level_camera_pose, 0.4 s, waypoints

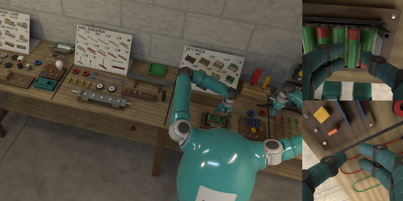R 828 1319 1045, 0 100 0, 61 0 79, 15, tips 0 -17 145, 12 16 147, -12 16 147. L 537 1413 1077, -1 100 0, 97 1 -22, 19, tips 0 19 146, 12 -18 146, -12 -17 146. Base. Camera 1485, 5 76 65, 100 -6 0
R707830511500600500561500579015t500500500i500500500m500500500 L634853519499600500597501478019t500500500i500500500m500500500 B500500500

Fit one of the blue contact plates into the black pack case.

R701836513500600500550500586015 L632849519499600500599501483019t500500499
